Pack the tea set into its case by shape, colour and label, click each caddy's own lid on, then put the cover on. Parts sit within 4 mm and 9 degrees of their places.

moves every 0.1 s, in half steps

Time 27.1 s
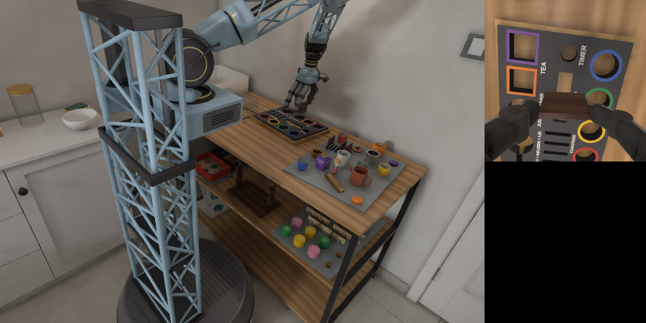C533 R581636599500600500425500434051t500461676i530596676m500535678r470596676e570499504

R415500606500506500500e473518587
R416500607502506501500e468518586
R416506607502506501500e465524591
R416518604500506500500e463532592
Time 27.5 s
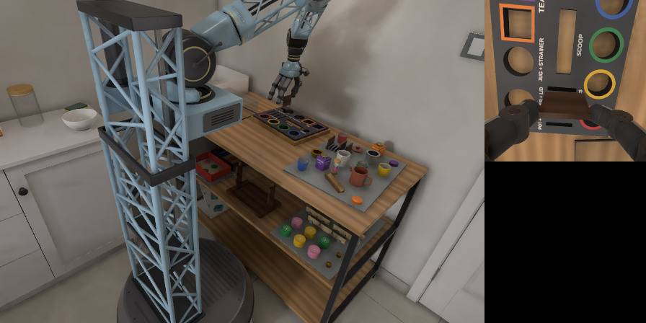C533 R564637620499600500422499438050t500461676i530596676m500535678r470596676e563502522

R428542591e468546586
R446568570501504498500e478558576
R468578544
R485568521
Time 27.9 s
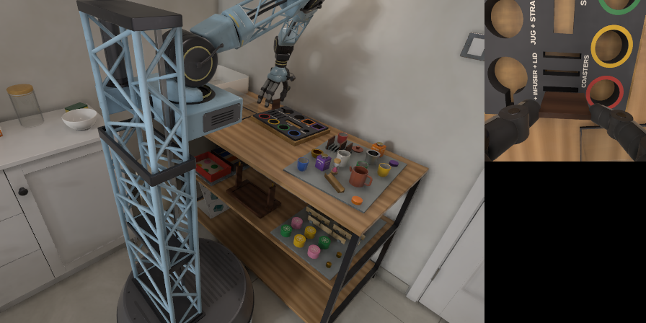C533 R554650633500600499420500439050t500461676i530596676m500535678r470596676e558513537

R495544506
R498520499
hold
hold
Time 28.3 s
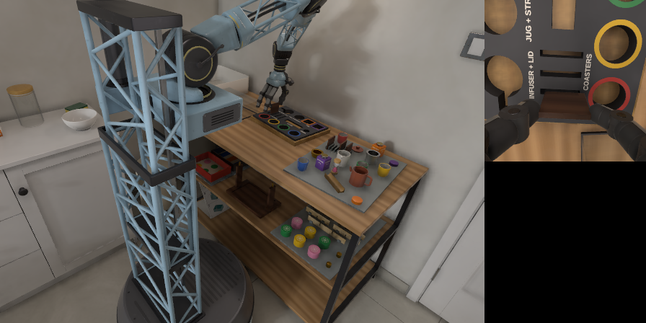C533 R553654633500600500421500439050t500461676i530596676m500535678r470596676e557517539

hold
R503500500
R503502503
R506504505
R508506506
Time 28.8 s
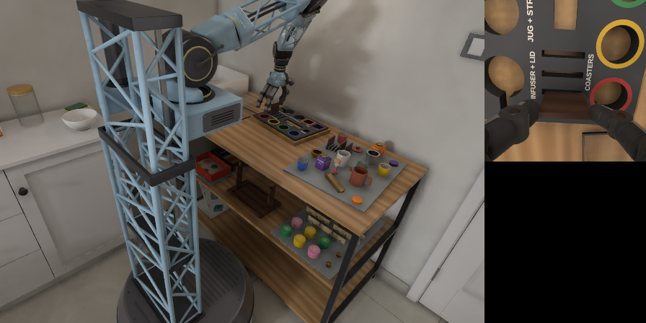C533 R554654633500600500421500439050t500461676i530596676m500535678r470596676e558517540

R506508505
R503510503
R500512500
R500512500
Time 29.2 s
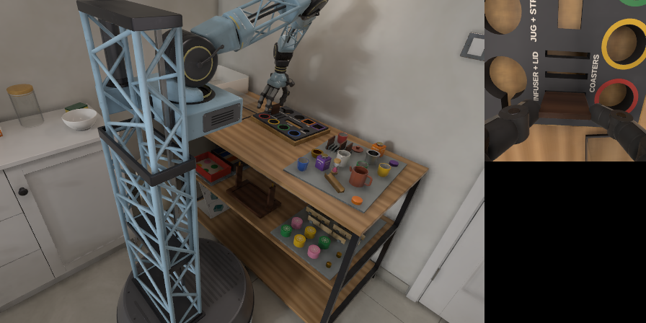C533 R555656634500600500421500439050t500461676i530596676m500535678r470596676e558519540

R500512500
R501512498
R501512498
R501512498
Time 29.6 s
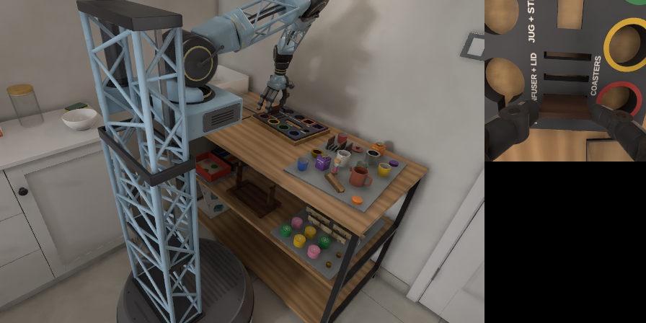C533 R555659634500600500421500439050t500461676i530596676m500535678r470596676e558521541

R500512500
R498512499
R498512499
R500512500
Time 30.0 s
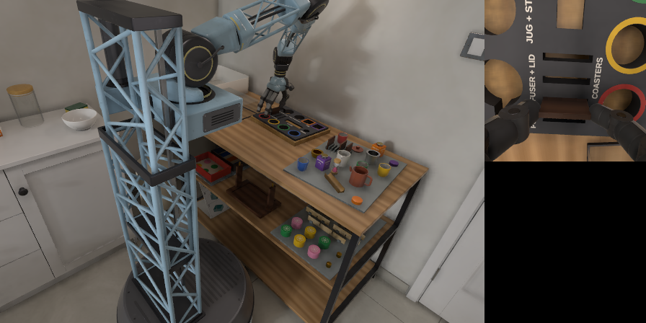C533 R555661634500600500421500439050t500461676i530596676m500535678r470596676e558522542

R500510500
hold
R500500500
hold
hold
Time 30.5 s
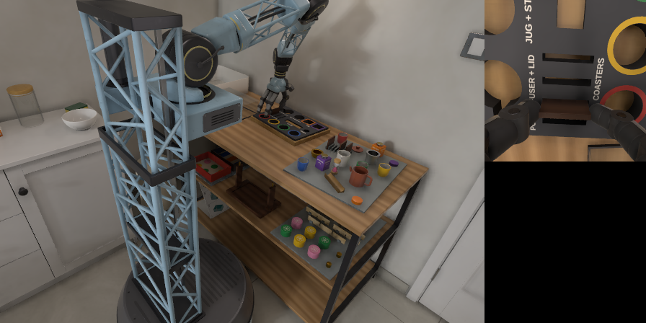C533 R555662634500600500421500439050t500462676i530596676m500535678r470596676e558523542

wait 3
R498500499t500508498i500499500m500487497r500499500
Rt500502500i500499500m500496500r500499500
Rt500499500i500501500m500501500r500501500
Ri500501500r500501500
Rt500499500m500501500
hold
Rt500497500m500503500
Rt500495500m500504500
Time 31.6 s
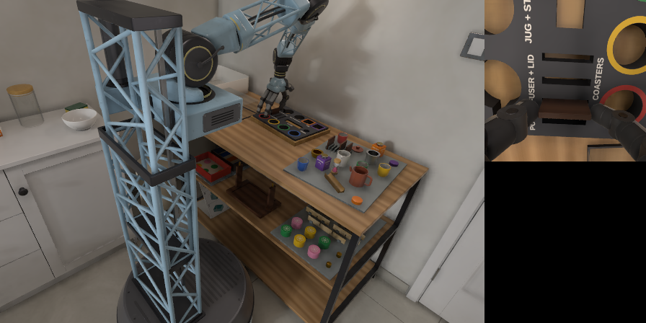C533 R555662634500600500421500439056t500459676i530596676m500538678r470596676e558523542

hold
Rt500498500i500514492r500514492
R500496500i500517490r500517490
R499482502i500516490m500501500r500516490
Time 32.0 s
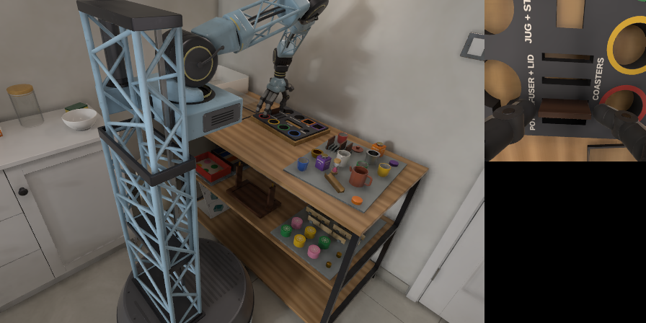C533 R555662634500600500421500439062t500456676i530606670m500541678r470606670e558523542

R500468500i500514490r500514490
R500462500i500511492r500511492
R501468498i500509493r500509493
R500482500i500506495r500506495
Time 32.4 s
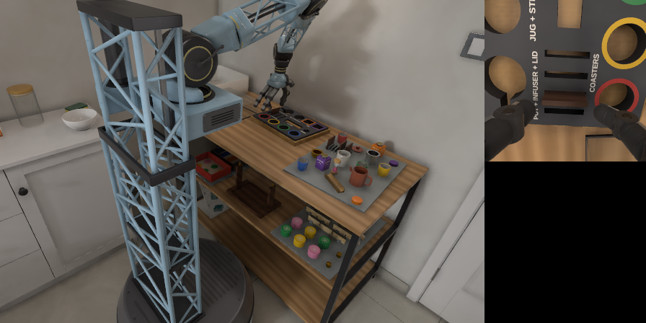C533 R555656634500600500421500439063t500456676i530621660m500541678r470621660e557518541

R500494500
hold
hold
hold
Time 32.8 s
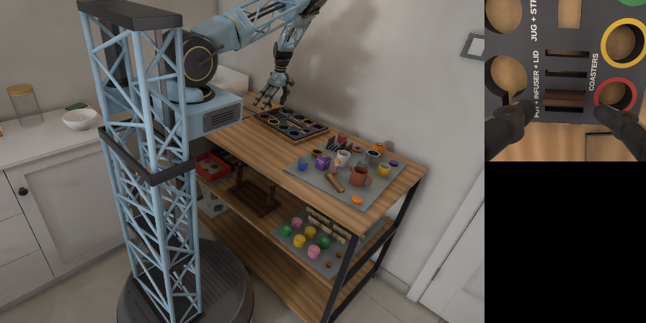C533 R555655634500600500421500439063t500456676i530624657m500541678r470624657e557518540

hold
R504474493500502500500t500501500m500499500
R508450481t500505500m500495500
R522442443500504500500t500508500m500492500
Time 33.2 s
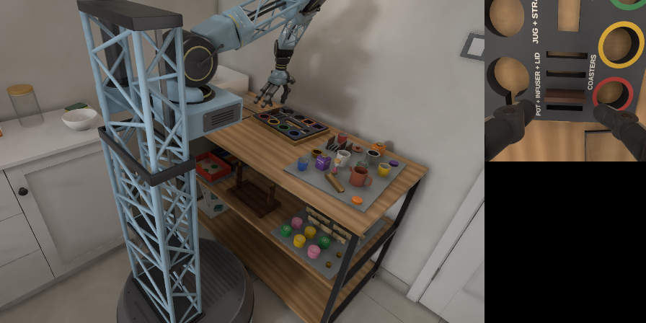C533 R556650633500600500420500440060t500457676i530624657m500540678r470624657e557514538

R534460405499506502500t500511500m500489500
R547480377499508502500t500501500m500498500e534444408
R551492370499510502500t500505499i500498502m500493498r500498502e535452404
R549500368500510500500t500502500i500501500m500498500r500501500e531458405
